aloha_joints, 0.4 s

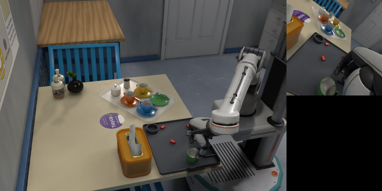R joints -48 39 62 -75 138 89, 519 355 833, 1 -1 -100, -9 -100 0, 41, tips 21 24 171, 22 110 172, 9 61 105, -14 57 93, -31 55 84. Torso joints 299. Base. Camera 950 1082 1655, -22 -79 -57, -97 25 3
[-0.829, 0.684, 1.090, -1.316, 2.411, 1.556, 0.30, 0.021, 0.024, 0.171, 0.022, 0.110, 0.172, 0.009, 0.061, 0.105, -0.014, 0.057, 0.093, -0.031, 0.055, 0.084, 0.299, 0.000, 0.000, 0.000]

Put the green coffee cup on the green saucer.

[-0.826, 0.681, 1.120, -1.262, 2.339, 1.609, 0.30, 0.021, 0.024, 0.170, 0.022, 0.109, 0.172, 0.009, 0.062, 0.104, -0.014, 0.057, 0.093, -0.030, 0.055, 0.084, 0.299, 0.000, 0.000, 0.000]
